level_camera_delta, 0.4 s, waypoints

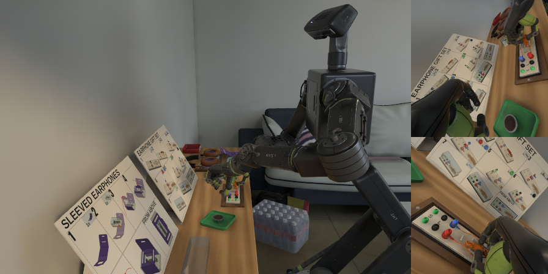R 105 543 1257, -12 99 4, -99 -12 9, 3, tips 18 33 106, 18 59 108, 7 44 69, -10 41 61, -22 40 55. L 25 458 1003, -33 94 5, 50 22 -84, 7, tips 18 -31 107, 18 -63 108, 6 -43 74, -10 -40 66, -21 -40 59. Base. Camera 567, -1 25 97, 100 3 0

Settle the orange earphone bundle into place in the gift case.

R503500501501499495497t500502499i500498499m500500500r500500500l500500500 L500500500500500500499t500500500i500500500m500500500r500500500l500500500 B500500500
